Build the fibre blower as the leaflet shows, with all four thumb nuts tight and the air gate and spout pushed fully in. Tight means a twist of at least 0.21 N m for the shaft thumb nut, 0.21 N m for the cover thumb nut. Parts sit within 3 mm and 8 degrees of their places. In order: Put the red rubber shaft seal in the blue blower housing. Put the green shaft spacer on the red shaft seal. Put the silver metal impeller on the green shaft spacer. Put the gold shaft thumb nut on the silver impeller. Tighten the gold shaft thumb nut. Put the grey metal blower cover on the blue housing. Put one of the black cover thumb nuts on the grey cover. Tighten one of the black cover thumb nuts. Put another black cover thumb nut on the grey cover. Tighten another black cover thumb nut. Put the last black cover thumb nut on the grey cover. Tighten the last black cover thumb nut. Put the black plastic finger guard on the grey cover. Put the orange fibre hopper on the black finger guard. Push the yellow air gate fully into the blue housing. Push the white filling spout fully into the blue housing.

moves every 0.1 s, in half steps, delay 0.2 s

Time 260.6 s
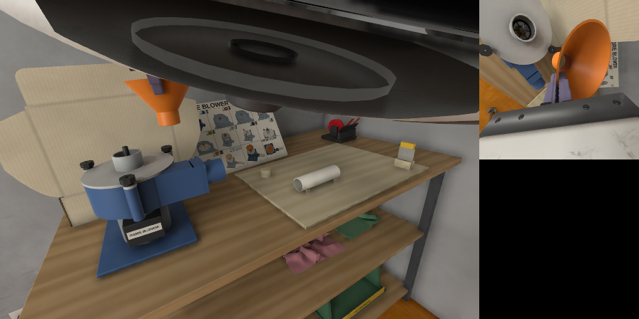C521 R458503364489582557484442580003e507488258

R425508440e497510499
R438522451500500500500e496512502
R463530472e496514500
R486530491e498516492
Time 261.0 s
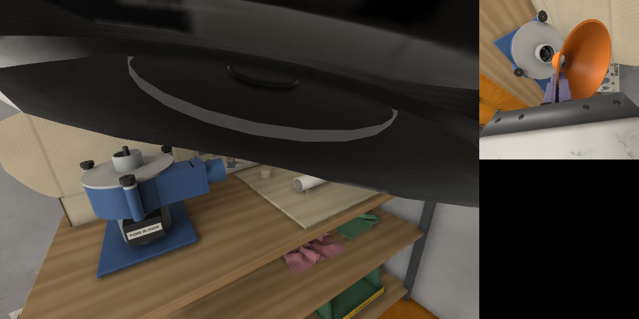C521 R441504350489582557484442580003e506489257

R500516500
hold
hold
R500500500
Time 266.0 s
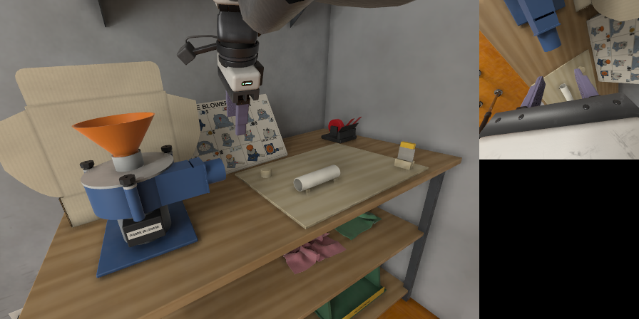C521 R501524365489591540474459587058e508484252

R597524542492496497500e507482569
R597522542492498497500e509484574
R594524541492496497500e506506580
R594524541492496497500e504524586
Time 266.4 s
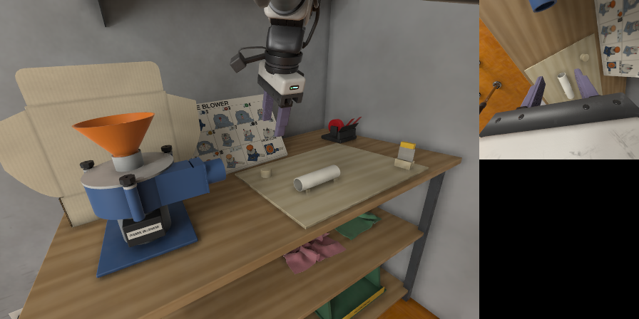C521 R521530374489593534471464589058e509480266

R594524541492496497500e512516588
R596524540492496497500e523502587
R596524540492496497500e529498586
R595524543494496497500e537498587
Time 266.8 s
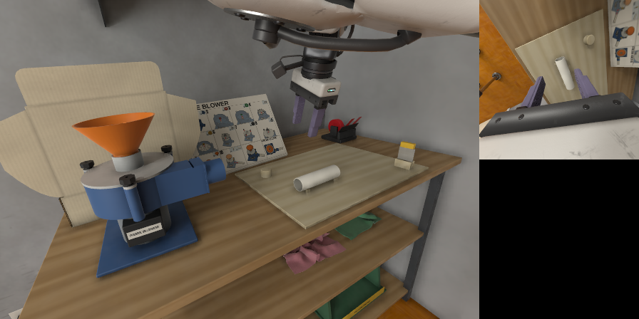C521 R542535383490596528467471590058e511482284

R594524541494498497500
R596522540492498497500
R596522540491496496500
R597524542493496495500e556510581
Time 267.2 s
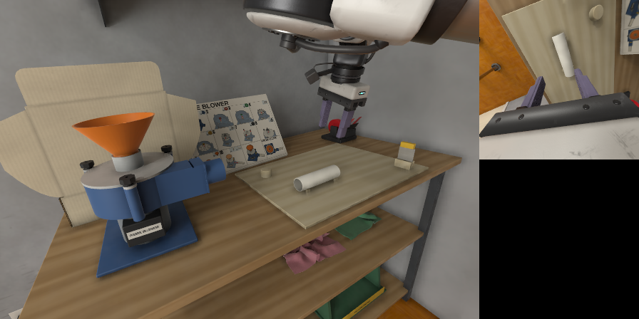C521 R563540392491597522464476590058e519482303

R597524542494496497500e561510577
R596524540494496497500e567514576
R594524541494496497500e568518570
R594524541494496497500e574520567
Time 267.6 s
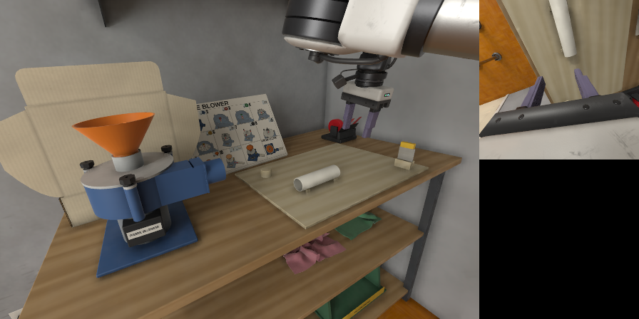C521 R584545401494599515461483591058e531484321

R597522542494496497500e582522566
R597524542494496497500e585526559
R597524542494496497500e589528553
R596524540494496497500e596528549
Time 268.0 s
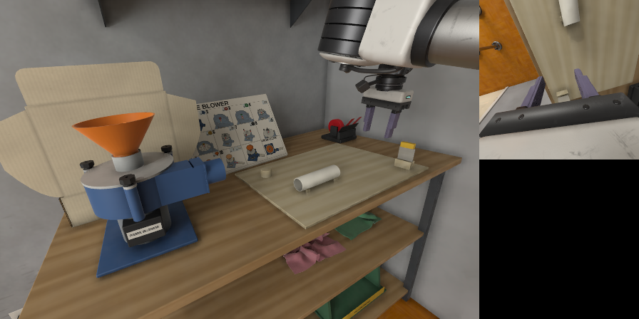C521 R607551411496600509457490590058e552490340

R594522541494496497500e601526542
R588522539494498497500e601526533
R579518535495498496500
R558514524496498497500
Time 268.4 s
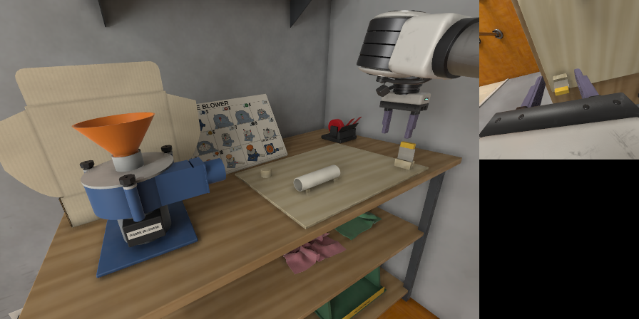C521 R625556419498600503454496589058e569495347

R535508515
R515504508
hold
hold
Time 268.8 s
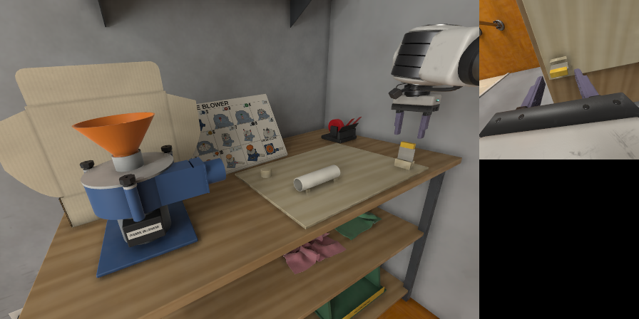C521 R639559424499600500453500588058e585499351

hold
hold
hold
R500508500
R499518498499500498500
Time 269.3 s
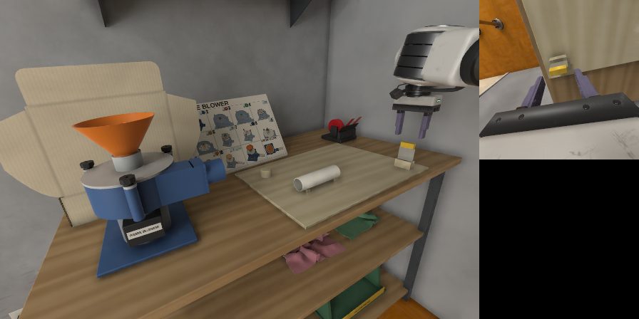C521 R639559424500600500453500589058e586500351

R499532498
R499540498
R501536497
R500524500
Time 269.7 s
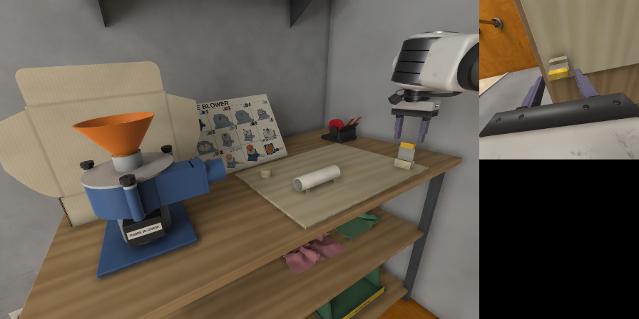C521 R639564424500600500453500589058e585502352

R500510500
R500504500
hold
R500500500500498500460
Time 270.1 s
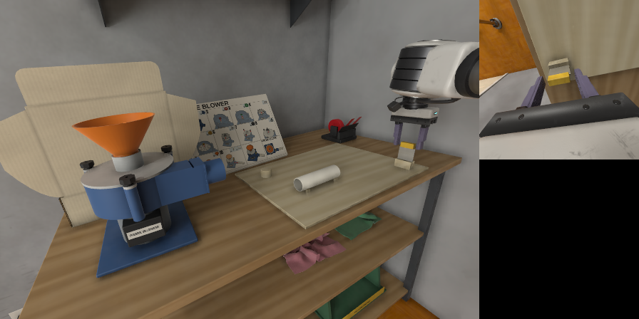C521 R639569424500600500453500589058e585505352

R500500500500500500460
R500500500500500500460
Re503492501
R500500500500500500460
R500500500500500500460
hold
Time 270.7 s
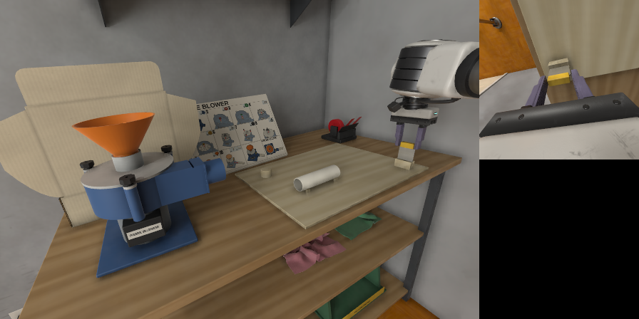C521 R639569424500600500453500588040e585504352

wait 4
R500486500
R500470500
R500448500
R495434498
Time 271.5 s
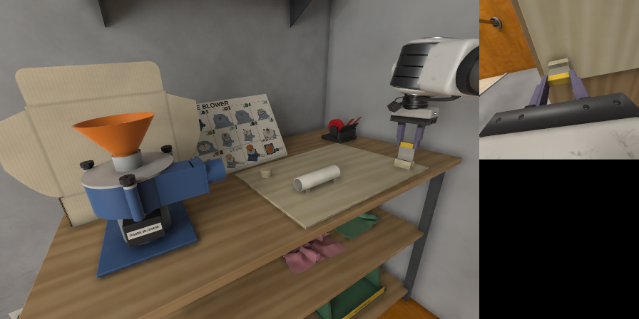C521 R639568424500600500453500588039e585503352

R466434486
R435442475500502500500e427456482
R412456470
R403466465
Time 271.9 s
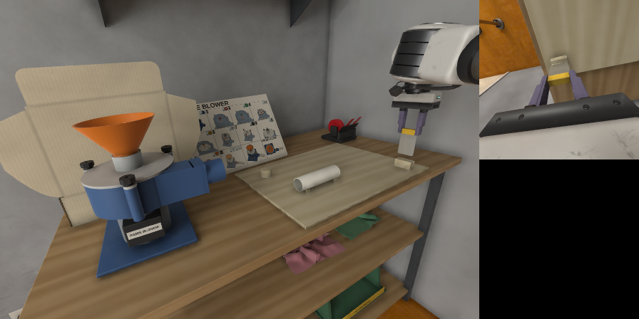C521 R636555423500600500453500588039e581497351

R402474463
R402478463e414480461
R400480464498502501500e417480453
R400480464e423482452
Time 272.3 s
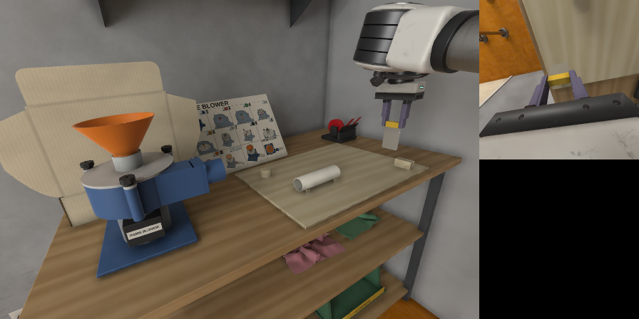C521 R616547416500600501454500589039e561491344

R400480464e426486449
R400480464e431488446
R400480464e436486443
R402480463
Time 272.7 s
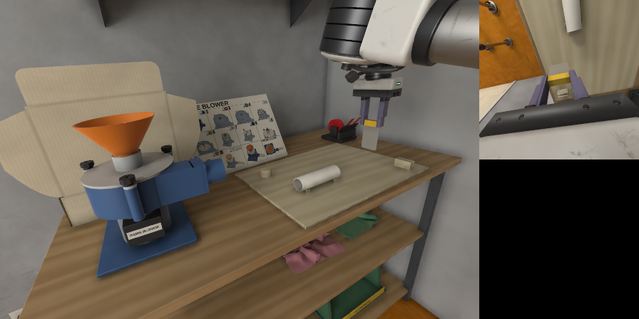C521 R595543408500600500454500589039e543487334

R402480463500502500500
R402480463
R400480464e455490440
R400480464e460488442
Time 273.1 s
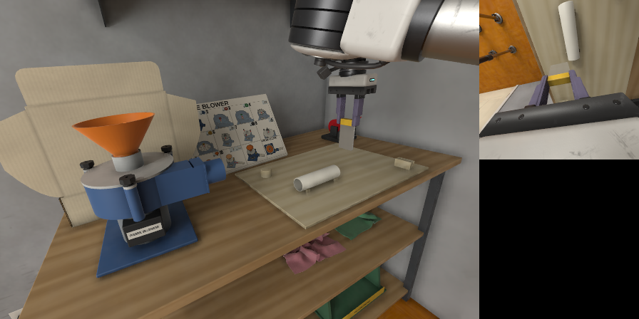C521 R573538400500600500455500589039e530485321

R402480463e464492444
R403480465498502501500e468494444
R401480466e472496447
R400480464e475498448
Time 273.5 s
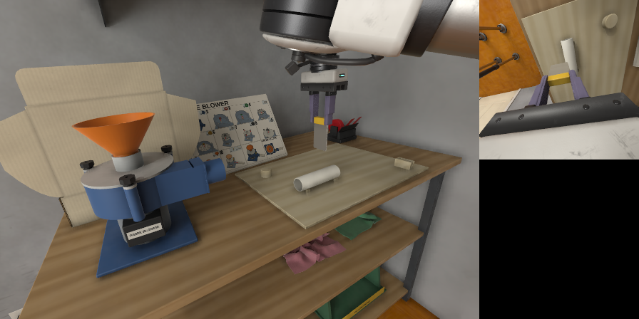C521 R551534392500600500455500589039e520484308

R402480463500500500500e478496449
R403480465e481498456
R401480466e485498458
R400482464500502500500e487498462
